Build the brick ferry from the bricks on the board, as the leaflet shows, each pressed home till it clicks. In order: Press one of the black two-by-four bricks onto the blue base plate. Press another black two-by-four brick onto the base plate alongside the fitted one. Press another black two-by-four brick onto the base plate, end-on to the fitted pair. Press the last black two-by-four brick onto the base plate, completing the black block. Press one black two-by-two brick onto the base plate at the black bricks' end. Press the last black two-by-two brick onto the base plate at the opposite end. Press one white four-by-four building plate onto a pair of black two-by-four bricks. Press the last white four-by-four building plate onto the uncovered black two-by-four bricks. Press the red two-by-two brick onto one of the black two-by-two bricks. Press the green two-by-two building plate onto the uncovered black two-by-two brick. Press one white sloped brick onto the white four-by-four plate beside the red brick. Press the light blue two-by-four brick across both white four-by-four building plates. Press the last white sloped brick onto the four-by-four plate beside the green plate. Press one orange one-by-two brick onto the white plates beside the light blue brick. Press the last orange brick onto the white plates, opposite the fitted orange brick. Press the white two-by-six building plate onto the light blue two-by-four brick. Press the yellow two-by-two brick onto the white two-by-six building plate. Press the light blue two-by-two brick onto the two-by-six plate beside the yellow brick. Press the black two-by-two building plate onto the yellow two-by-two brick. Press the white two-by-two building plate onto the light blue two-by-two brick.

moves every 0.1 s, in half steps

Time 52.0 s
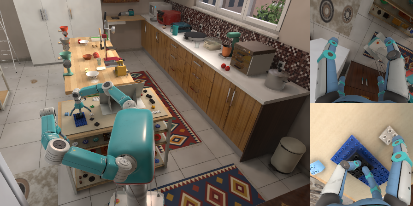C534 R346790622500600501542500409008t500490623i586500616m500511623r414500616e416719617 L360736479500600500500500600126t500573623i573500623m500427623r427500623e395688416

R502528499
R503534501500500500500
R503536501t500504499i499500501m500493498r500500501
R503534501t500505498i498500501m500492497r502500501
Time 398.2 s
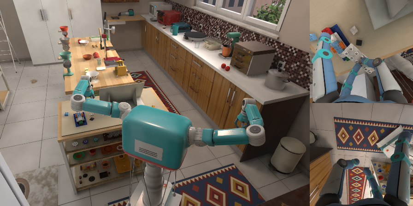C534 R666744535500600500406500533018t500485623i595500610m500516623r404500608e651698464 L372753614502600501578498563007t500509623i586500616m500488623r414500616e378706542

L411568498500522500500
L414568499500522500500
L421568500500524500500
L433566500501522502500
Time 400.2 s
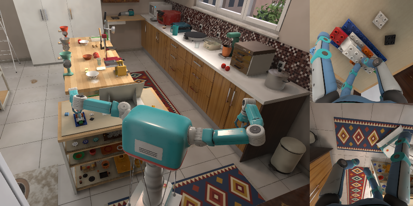C534 R666744535500600500406500533018t500485623i595500610m500516623r404500608e651698464 L345781614503600502591496541008t500509623i588500615m500488623r414500616e377711551

hold
hold
L500504500
L500508500
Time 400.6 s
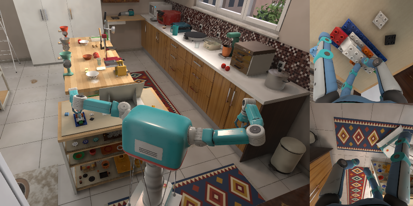C534 R666744535500600500406500533018t500485623i595500610m500516623r404500608e651698464 L345781613503600502591496541008t500509623i587500616m500488623r414500616e377711551

L500514500501502502500i501500499
L499520498
L497528499500500500500
L497534499i499500500
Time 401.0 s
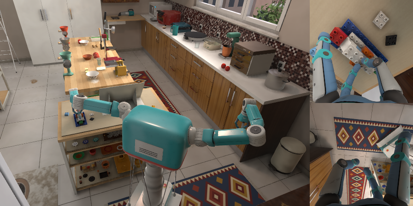C534 R667744535500600500406500533018t500485623i595500610m500516623r404500608e651698464 L346782614502600503591497541008t500509623i587500616m500488622r414500616e377711551

L497536499t500496498i498500501m500507497r501500501
L497538499t500495498i497500502m500508497r502500502
Li497500502m500509497r504500502
Li496500503m500510497r504500502
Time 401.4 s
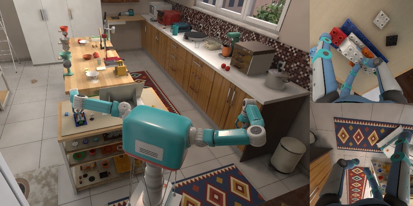C534 R667745534500600500406500533018t500485623i595500610m500516623r404500608e651698464 L346783614502600503591497541008t500509622i585500617m500487622r415500617e377711552

Lt500495498i496500502
Li496500502r503500502
Li498500501
L497526499t500497499i504500498m500507498r498500499
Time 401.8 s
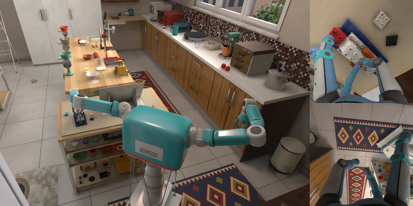C534 R667745534500600500406500533018t500485623i595500610m500516623r404500608e651698464 L346783614502600503591497541008t500509622i580500619m500487622r419500619e377711552

L497518499t500503500i510500494m500501500r490500493
L497510499t500507501i511500493m500497501r487500491
L497500499t500507501i511500492m500496501r489500492
L502492499500502500500t500507502i508500493m500494502r493500495
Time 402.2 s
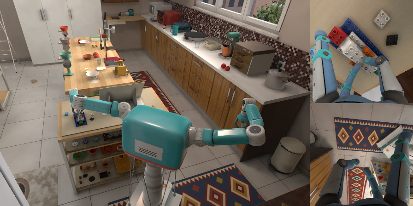C534 R666744535501600500406500533018t500485623i595500610m500516623r404500608e651698465 L345782613503600502591497540015t500514622i593500612m500486622r407500611e377711551

L509484499500504500500t500505502m500496502r496500496
L524478498500512500500t500501501m500499501e498500480
L542476496500520500500t500499500e499498470
L562472496500528500500t500495498i499500501m500506497r500500501e499498466
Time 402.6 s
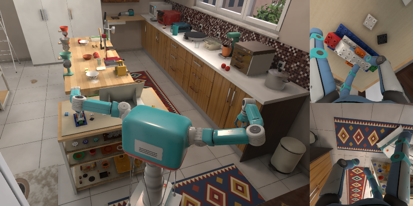C534 R666744535501600500406501533018t500485623i595500610m500516623r404500608e651698464 L352777613503600502595497530019t500516624i596500608m500484623r405500609e377710547

L581470497500532500500t500498499i501500500m500501499r499500500e500496465
L593470501500532500500t500496498i499500501m500505498e501496474
L600476504499530498500t500495498i496500504m500507497r505500504e501496486
L605480509499524498500i495500504e501496497
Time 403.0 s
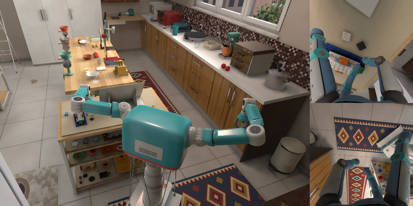C534 R666744535501600500406500533018t500485623i595500610m500516623r404500608e651698465 L373771613503600501600497507007t500511621i594500610m500490621r406500611e377709541

L605484513500518500500i495500504r505500504e501494509
L605488518500514500500t500504502i503500497m500494503r496500497e500494521
L606490519500510500500i505500496e501492534
L604494520500506500500e503492545
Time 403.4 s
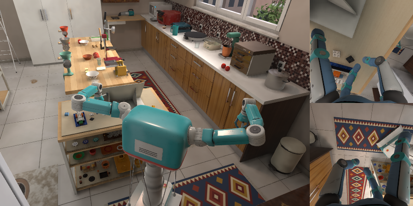C534 R666744535501600500406500533018t500485623i595500610m500516623r404500608e651698465 L396768616502600501600498497013t500513623i596500609m500487622r404500609e377708545

L605496522500504500500
L605498525
L605498525
L606500527
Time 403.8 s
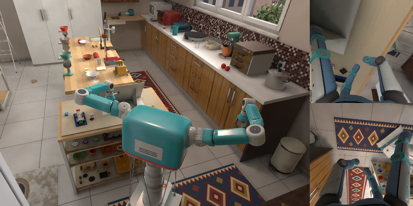C534 R666744535501600500406500533018t500485623i595500610m500516623r404500608e651698464 L419767621502600500600498496015t500514623i597500608m500486623r404500608e379704558

L606502527
L606504527
L605506525500502500500
L604510528
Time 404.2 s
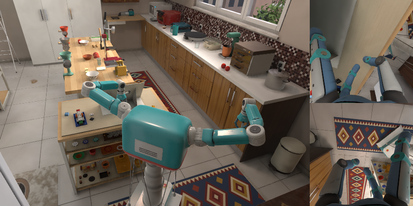C534 R666744535501600500406501533018t500485623i595500610m500516623r404500608e651698464 L442767626501600500600499495015t500514623i597500608m500486623r404500608e387699577

L602516529503502501500
L600522532503502501500e569480587
L597528536500504500500
L595530544500506500500
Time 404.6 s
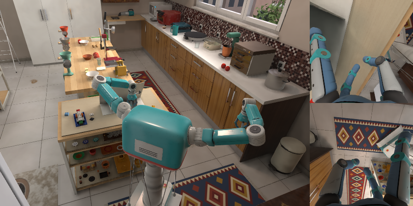C534 R666744535501600500406500533018t500485623i595500610m500516623r404500608e651698464 L463772634501600500600499493015t500514623i597500608m500486623r404500608e402696597

L589532550
L588530555502504499500
L586528556502504499500
L584524560500504500500e592516551
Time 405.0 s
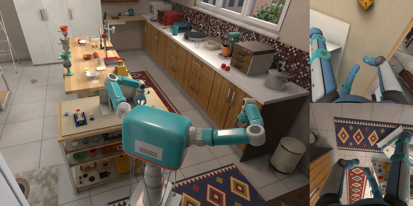C534 R666744535501600500406501533018t500485623i595500610m500516623r404500608e651698464 L482778646500600500600500490015t500514623i597500608m500486623r404500608e421699612

L583522563e594516542
L583522563502502499500
L581522559502502499500
L567520551
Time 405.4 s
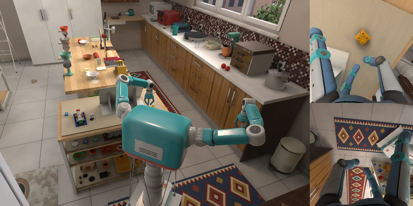C534 R666744535501600500406501533018t500485623i595500610m500516623r404500608e651698464 L500783659500600499599499489015t500514623i597500608m500486623r404500608e442704620

L552516542
L534510527
L520506514502502499500
L508504507
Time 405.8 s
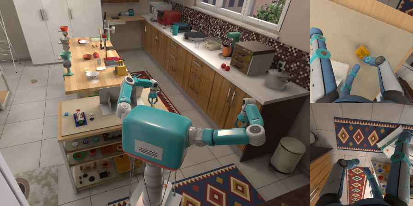C534 R666744535501600500406500533018t500485623i595500610m500516623r404500608e651698464 L507785665501600500599499488015t500514623i597500608m500486623r404500608e453709622

hold
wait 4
L499500498
hold
hold
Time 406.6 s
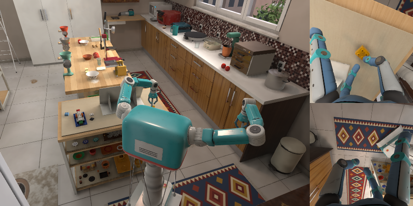C534 R666744535500600500406500533018t500485623i595500610m500516623r404500608e651698465 L507785665501600500599499488015t500514623i597500608m500486623r404500608e453710622

hold
L502510499501500502500
L504520500
L506530499498502501500
L503532498
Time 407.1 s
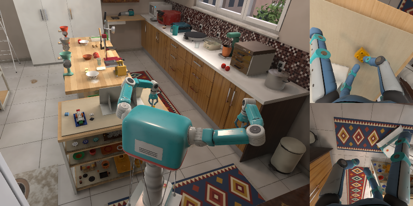C534 R666744535500600500406500533018t500485623i595500610m500516623r404500608e651698465 L508788665500600500599500487015t500514623i597500608m500486623r404500608e455712622

L502524499
L502514499
L501508497
hold
